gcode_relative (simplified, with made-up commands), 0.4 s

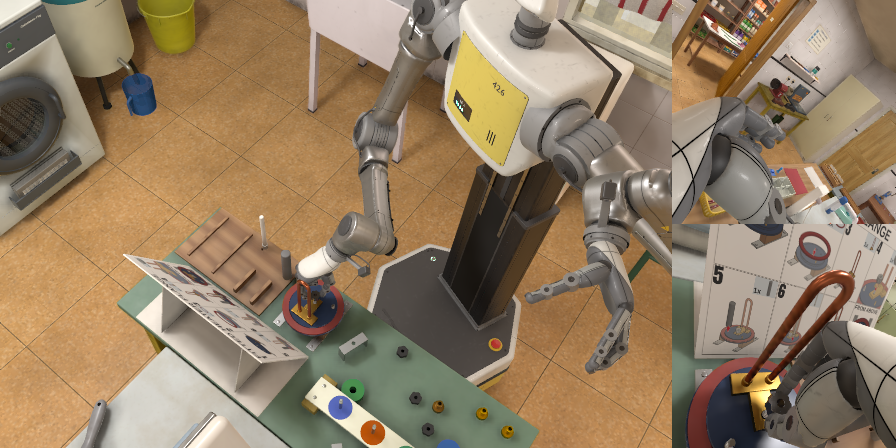R 534 22 896, 2 8 -100, 97 -25 0, 11, tips 15 31 134, 17 67 135, 7 49 67, -11 47 60. L 397 521 1517, 97 9 -22, 10 -99 5, 104, tips 9 10 133, 25 -112 135, 6 -113 135, -11 -113 131. Base. Camera 890 696 2363, -29 -47 -83, -87 48 3

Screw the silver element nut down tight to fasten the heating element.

T1 G91 G1 X1.5 Y1.0 Z-5.8 A-0.6 B0.2 C-0.5 S0.0
